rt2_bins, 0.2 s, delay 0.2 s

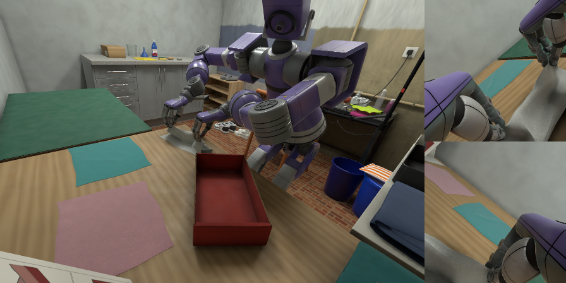R 428 -251 55, 33 7 -94, 92 20 34, 0, tips 12 38 124, 21 49 125, 4 51 126, -13 47 122. L 382 -94 57, 33 -10 -94, -90 26 -34, 0, tips 14 -39 125, 20 -52 126, 3 -50 125, -13 -47 121. Base. Camera 766 493 406, -55 -70 -46, -81 58 8

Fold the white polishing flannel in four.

0 125 127 124 126 133 128 255 128 128 128 128 128 128 128 128 128 128 128 128 124 127 123 130 132 127 255 128 128 128 128 128 128 128 128 128 128 128 128 128 128 128
